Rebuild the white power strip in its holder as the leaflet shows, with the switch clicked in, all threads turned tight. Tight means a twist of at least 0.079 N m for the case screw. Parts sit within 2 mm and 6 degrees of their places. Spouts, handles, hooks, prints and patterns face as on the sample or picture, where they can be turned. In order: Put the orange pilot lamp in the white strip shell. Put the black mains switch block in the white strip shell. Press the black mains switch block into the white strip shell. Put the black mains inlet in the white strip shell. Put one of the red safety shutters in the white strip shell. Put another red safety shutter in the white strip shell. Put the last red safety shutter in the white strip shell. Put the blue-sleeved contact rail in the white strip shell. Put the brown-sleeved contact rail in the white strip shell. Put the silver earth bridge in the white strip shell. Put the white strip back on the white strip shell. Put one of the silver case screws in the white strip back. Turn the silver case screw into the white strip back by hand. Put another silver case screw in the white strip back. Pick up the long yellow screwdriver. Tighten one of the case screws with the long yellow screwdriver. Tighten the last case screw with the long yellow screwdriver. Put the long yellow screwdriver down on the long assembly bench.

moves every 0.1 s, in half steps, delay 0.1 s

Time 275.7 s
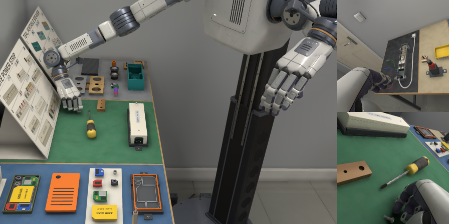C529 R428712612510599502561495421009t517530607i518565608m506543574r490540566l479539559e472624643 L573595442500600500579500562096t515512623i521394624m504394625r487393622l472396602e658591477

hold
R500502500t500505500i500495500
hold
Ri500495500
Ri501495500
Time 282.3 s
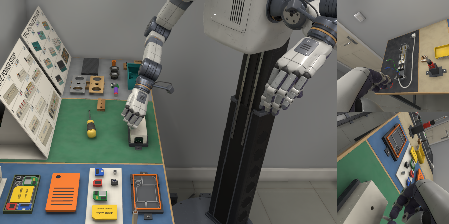C529 R486696563456590495511500401000t517535606i519554608m506544569r490541561l479540555e507640671 L573595442500600500579500562096t515512623i521394624m504394625r487393622l472396602e658591478

R524504501500498516500
R524504501500498516500
R520502500500500514500
R514502500499500512500
R506504499498500518500
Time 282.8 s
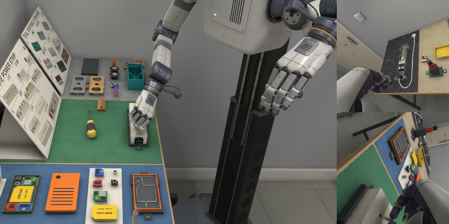C529 R491696563446584494511500401000t517535606i519554608m506544569r490541561l479540555e516643671 L573595442500600500579500562096t515512623i521394624m504394625r487393622l472396602e658591478

R502506500497500525500
R502506500496500531500e550512500
R502504502496500535500
R504502502495500545500
R506502501494502553500
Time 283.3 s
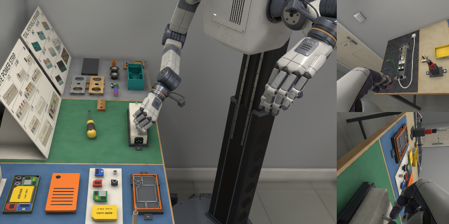C529 R491697563430571492511500401000t517535606i519554608m506544569r490541561l479540555e525645671 L573595442500600500579500562096t515512623i521394624m504394625r487393622l472396602e658591478

R510502501495500557500e599510486
R510504501496500555500e567508484
R508502501497498545500e531506488
R504500500498500530500e509504491
R500498500498500514500
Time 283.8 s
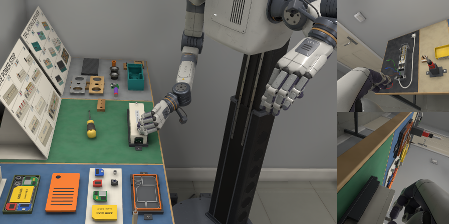C529 R492697563407536490511501401000t517535606i519554608m506544569r490541561l479540555e543648669 L573595442500600500579500562096t515512623i521394624m504394625r487393622l472396602e658591477

hold
hold
hold
R500500500
R502500500
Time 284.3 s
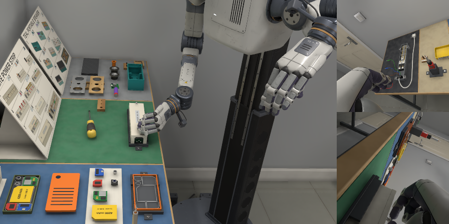C529 R492696563405530490511500401000t517535606i519554608m506544569r490541561l479540555e543648668 L573595442500600500579500562096t515512623i521394624m504394625r487393622l472396602e658591477

R504500502
R504500502500500498500
R504502502501500488500
R500502502503500477500
R498502502504500467500
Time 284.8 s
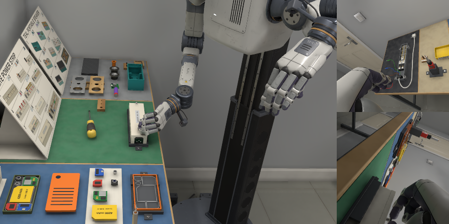C529 R493697564408537490511500401000t517535606i519554608m506544569r490541561l479540555e544647669 L573595442500600500579500562096t515512623i521394624m504394625r487393622l472396602e658591477

R498502500504500461500t500502500
R498502500502500468500i500497499
R500502500503500477500
R500502500503500488500
hold
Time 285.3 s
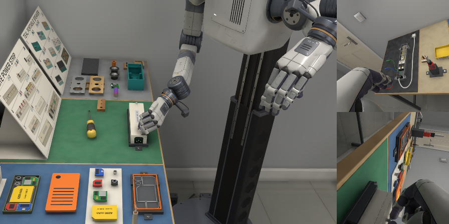C529 R493697564418556491511500401000t517536606i519554608m506544569r490541561l479540555e542647670 L573595442500600500579500562096t515512623i521394624m504394625r487393622l472396602e658591477

Rt501502499
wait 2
Rt501501500i500499499
Rt500500501i500499500
Rt500498500i500502500
Rt500495501i500505500
Rt500490501i499512499m500500501r500500501l500500501
Rt501493500i499510499m500499503r500500502l500500502
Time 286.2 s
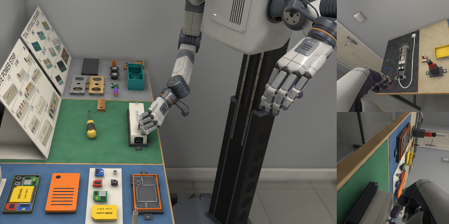C529 R493698564419557491511501401005t517531607i519559608m506544569r490541561l478540555e540647670 L573595442500600500579500562096t515512623i521394624m504394625r487393622l472396602e658591477

Rt501498500i499506500m500500504r500499503l500499504
Rm500500504r500499503l501499503
Rt500502500r500500502l500500502
R500500500m500500502r500500502
Rl500500501
hold
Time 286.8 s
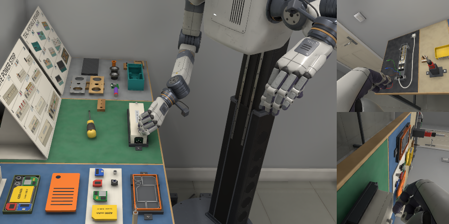C529 R493698564419557491511501401010t517529607i518565608m506543574r490540566l478539559e540647670 L573595442500600500579500562096t515512623i521394624m504394625r487393622l472396602e658591477

R500500500499500494500
R498498500501500488500
R494496501503500475500
R492496501504500463500
R492496501504500451500
R494496501505500443500
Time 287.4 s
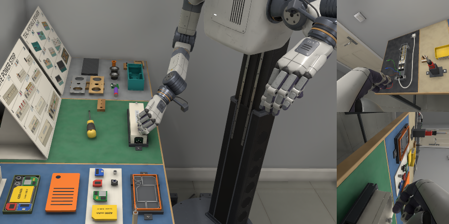C529 R493698564430571492511500401010t517529607i518565608m506543574r490540566l478539560e528645672 L573595442500600500579500562096t515512623i521394624m504394625r487393622l472396602e658591477

R492496501507500439500
R492496501507500437500
R494496501507500439500
R494496501506500447500
R496496500503500457500
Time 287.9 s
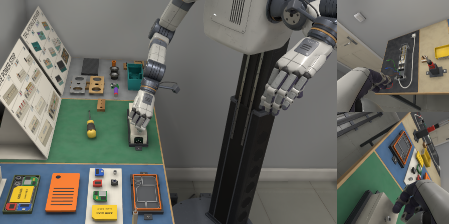C529 R493698564472596497511500401010t517529607i518565608m506543574r490540566l478539560e504639670 L573595442500600500579500562096t515512623i521394624m504394625r487393622l472396602e658591477

R498498500503500471500
R500498500502500484500
R500500500501500492500
hold
R500500500
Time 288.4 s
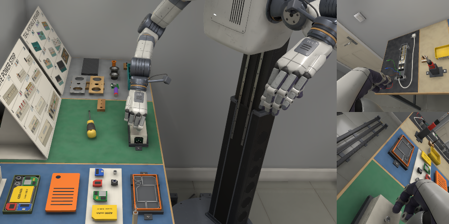C529 R493697564489599499511500401010t517529607i518565608m506543574r490540566l478539560e498637669 L573595442500600500579500562096t515512623i521394624m504394625r487393622l472396602e658591477

hold
R500498500
R500488500
R500478500
R500472500
R500474500
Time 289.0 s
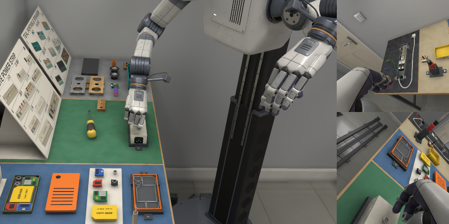C529 R493695564490599499511500401010t517529607i518565608m506543574r490540566l478539560e498636670 L573595442500600500579500562096t515512623i521394624m504394625r487393622l472396602e658591477

R500482500
hold
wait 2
Rt500499501i499501502
Rt501493509i498509511
Rt501478517i497524517
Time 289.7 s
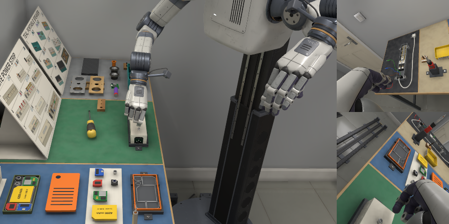C529 R493692565490599499511500401010t517529607i517566610m506544574r490540566l478539560e497635670 L573595442500600500579500562096t515512623i521394624m504394625r487393622l472396602e658591477

Rt499466516i498533513
Rt499467508i500527505
Rt498479501i501518499
Rt498490498
hold
